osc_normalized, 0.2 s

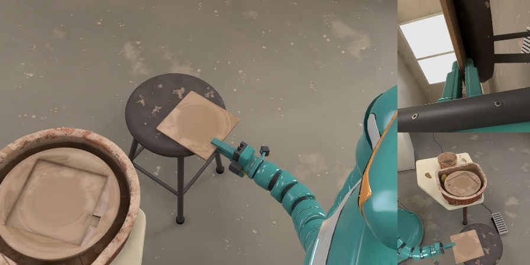R 536 -394 450, 100 1 -1, -1 0 -100, 7. Camera 187 340 1695, 27 -49 -83, -82 -57 7

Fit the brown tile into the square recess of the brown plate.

[0.004, 0.009, 0.103, 0.000, 0.000, 0.000, 1.00]
